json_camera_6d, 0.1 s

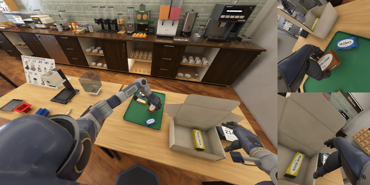R 428 217 454, 10 43 90, 29 -88 38, 96, tips 15 -12 123, 21 106 124, 4 106 125, -13 107 122, -28 104 102. L 116 116 747, 10 60 79, -79 -44 43, 50, tips 16 -15 125, 21 -80 125, 4 -79 125, -13 -79 121, -28 -76 109. Base. Camera 679, 0 -70 -71
{"right": {"position": [0.428, 0.217, 0.454], "rotation": [-0.951, -0.222, 0.217, 0.292, -0.877, 0.383], "gripper": 0.096, "thumb": [0.015, -0.012, 0.123], "index": [0.021, 0.106, 0.124], "middle": [0.004, 0.106, 0.125], "ring": [-0.013, 0.107, 0.122], "little": [-0.028, 0.104, 0.102]}, "left": {"position": [0.116, 0.116, 0.747], "rotation": [-0.606, 0.672, -0.426, -0.788, -0.437, 0.433], "gripper": 0.050, "thumb": [0.016, -0.015, 0.125], "index": [0.021, -0.080, 0.125], "middle": [0.004, -0.079, 0.125], "ring": [-0.013, -0.079, 0.121], "little": [-0.028, -0.076, 0.109]}, "base": [0.000, 0.000, 0.000]}

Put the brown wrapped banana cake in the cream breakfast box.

{"right": {"position": [0.428, 0.217, 0.454], "rotation": [-0.951, -0.222, 0.217, 0.292, -0.877, 0.382], "gripper": 0.096, "thumb": [0.015, -0.012, 0.123], "index": [0.021, 0.106, 0.124], "middle": [0.004, 0.106, 0.125], "ring": [-0.013, 0.107, 0.122], "little": [-0.028, 0.104, 0.102]}, "left": {"position": [0.115, 0.104, 0.734], "rotation": [-0.612, 0.668, -0.423, -0.784, -0.441, 0.437], "gripper": 0.035, "thumb": [0.016, -0.036, 0.120], "index": [0.021, -0.068, 0.124], "middle": [0.004, -0.072, 0.124], "ring": [-0.012, -0.076, 0.121], "little": [-0.027, -0.076, 0.109]}, "base": [0.000, 0.000, 0.000]}
